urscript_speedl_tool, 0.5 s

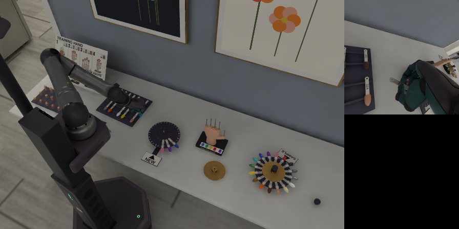R -249 1382 1148, 0 100 -4, 94 1 34, 0, tips 18 35 106, 18 57 108, 6 45 63, -10 42 56, -22 41 51. Base. Camera 1501, -3 78 63, 100 4 0

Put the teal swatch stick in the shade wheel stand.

speedl(in_tool([-0.227, 0.140, 0.034, -0.02, -0.02, -0.79]), a=5)
rq_move(255)
set_thumb([0.000, 0.002, 0.000])
set_index([0.000, 0.000, 0.000])
set_middle([0.000, 0.000, 0.000])
set_ring([0.000, 0.002, -0.002])
set_little([0.000, 0.000, 0.000])
set_base([0.000, 0.000, 0.000])
